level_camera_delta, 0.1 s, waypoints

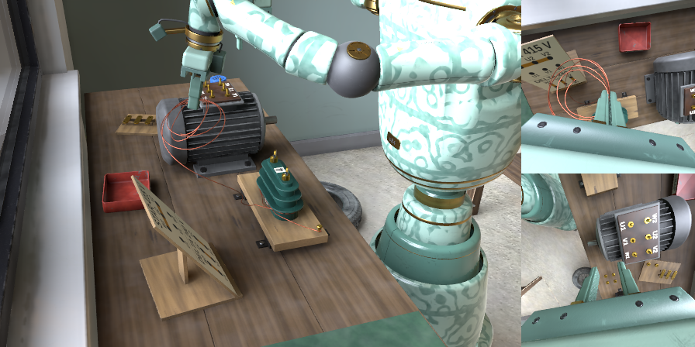R -30 406 1388, 0 100 0, -96 0 -29, 34. L -130 415 1016, -19 98 8, 12 -5 99, 2. Base. Camera 716, 0 49 87, 100 0 0

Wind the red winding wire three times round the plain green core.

R500501499 L495503529499509503501 B500500500
